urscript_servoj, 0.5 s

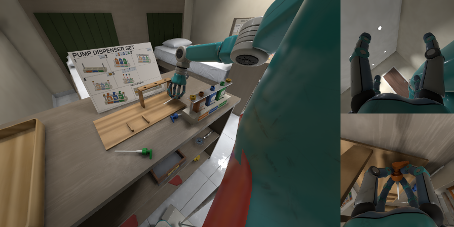R joints 25 47 -17 51 70 -79 -153, 445 -510 825, 3 29 -96, -74 65 17, 19, tips 0 -18 122, 19 0 122, 0 14 121, -15 0 121. L joints 43 -10 4 118 -41 75 -114, 229 105 1459, -71 -41 57, -59 79 -17, 126, tips 0 73 123, 73 0 123, 0 -73 123, -73 0 123. Torso joints 576. Base. Head -52 41. Camera 129 -66 1177, 46 -59 -66, -78 -62 0
servoj([0.4438, 0.8231, -0.2960, 0.8921, 1.2213, -1.3763, -2.6654]) # right
rq_move(217) # right
set_thumb([0.000, -0.018, 0.122]) # right
set_index([0.019, 0.000, 0.122]) # right
set_middle([0.000, 0.014, 0.121]) # right
set_ring([-0.015, 0.000, 0.121]) # right
servoj([0.7560, -0.1702, 0.0720, 2.0622, -0.7158, 1.3060, -1.9818]) # left
rq_move(0) # left
set_thumb([0.000, 0.073, 0.123]) # left
set_index([0.073, 0.000, 0.123]) # left
set_middle([0.000, -0.073, 0.123]) # left
set_ring([-0.073, 0.000, 0.123]) # left
set_torso([0.576])
set_base([0.000, 0.000, 0.0000])
set_head([-0.9018, 0.7219])

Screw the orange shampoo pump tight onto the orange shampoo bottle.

servoj([0.2907, 1.0159, -0.1193, 1.3710, 1.3193, -1.5334, -2.1508]) # right
rq_move(247) # right
set_thumb([0.000, -0.005, 0.115]) # right
set_index([0.001, -0.003, 0.112]) # right
set_middle([0.002, 0.005, 0.116]) # right
set_ring([-0.005, -0.003, 0.115]) # right
set_base([0.000, 0.000, 0.0005])
set_head([-0.8999, 0.7211])
